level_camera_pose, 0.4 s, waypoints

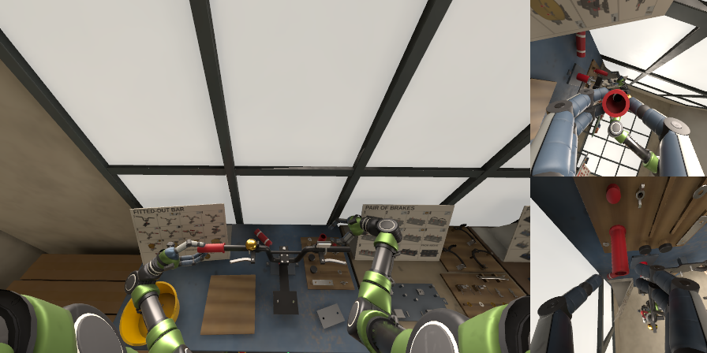R 328 789 422, -70 71 1, -2 0 -100, 45, tips 0 -32 145, 12 31 146, -12 31 147. L -247 688 304, 91 14 39, 3 -97 26, 23, tips 0 19 144, 12 -22 146, -12 -20 146. Base. Camera 1703, 0 69 72, 100 0 0
R582697355430571501498500400045t500500500i500500500m500500500 L438672326591514539503403526023t500500500i500500500m500500500 B500500500

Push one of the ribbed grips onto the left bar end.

R582697355429571501498500400046t500499500i500501500 L439671326591513539503403526008t500482493i500517495m500516495
